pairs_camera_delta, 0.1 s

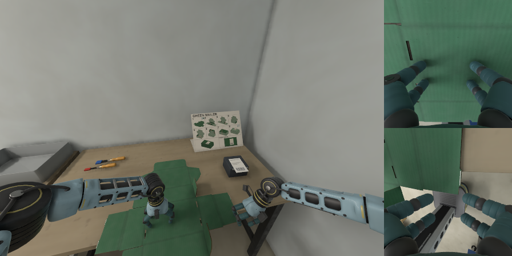R 211 403 555, -42 84 35, 89 30 35, 40, tips 19 -28 113, 19 28 113, -19 28 112, -19 -29 113. L -141 406 573, 0 88 47, 98 -9 17, 71, tips 19 43 129, 19 -43 129, -19 -43 129, -19 42 129. Base. Head -11 28. Camera 640, 0 -89 -46

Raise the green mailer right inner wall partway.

R: position x=+0 y=+1 z=+2 rotation rx=-0.1 ry=+0.0 rz=+0.0 grip=+1 thumb thumb_x=+0 thumb_y=+0 thumb_z=+0 index index_x=+0 index_y=+0 index_z=+0 middle middle_x=+0 middle_y=+0 middle_z=+0 ring ring_x=+0 ring_y=+0 ring_z=+0 | L: position x=-1 y=+8 z=+3 rotation rx=-0.3 ry=-0.1 rz=+0.1 grip=-15 thumb thumb_x=-1 thumb_y=-2 thumb_z=+0 index index_x=+0 index_y=+3 index_z=+0 middle middle_x=+0 middle_y=+3 middle_z=+0 ring ring_x=+0 ring_y=+2 ring_z=+0 | base forward=+0 left=+0 turn_left=+0.0
